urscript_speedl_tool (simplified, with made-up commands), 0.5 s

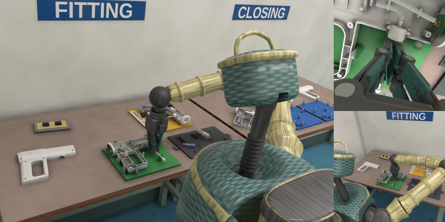R 36 752 1177, 0 100 -1, 83 1 55, 4. Camera 791, 5 44 90, 99 -12 0

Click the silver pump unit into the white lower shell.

speedl(in_tool([0.001, -0.001, 0.000, 0.00, 0.00, 0.00]), a=5)
rq_move(213)
